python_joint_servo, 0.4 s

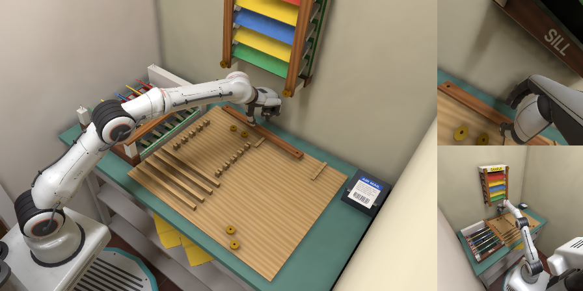R joints 33 43 57 1 43 -29, 786 -420 87, 10 -5 -99, 92 -38 11, 46, tips 21 33 177, 33 100 178, 9 100 178, -14 57 94, -30 56 84. Torso joints 347. Base. Camera -261 -710 1034, 64 28 -72, 42 -91 2
arm.servo_j([0.584, 0.753, 1.000, 0.014, 0.757, -0.507])
arm.gripper.move(0.046)
arm.move_thumb(0.021, 0.033, 0.177)
arm.move_index(0.033, 0.100, 0.178)
arm.move_middle(0.009, 0.100, 0.178)
arm.move_ring(-0.014, 0.057, 0.094)
arm.move_little(-0.030, 0.056, 0.084)
torso.move(0.347)
base.move(0.000, 0.000, 0.000)

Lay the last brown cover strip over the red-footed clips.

arm.servo_j([0.591, 0.764, 1.023, 0.062, 0.706, -0.534])
arm.gripper.move(0.047)
arm.move_thumb(0.021, 0.032, 0.177)
arm.move_ring(-0.014, 0.057, 0.093)
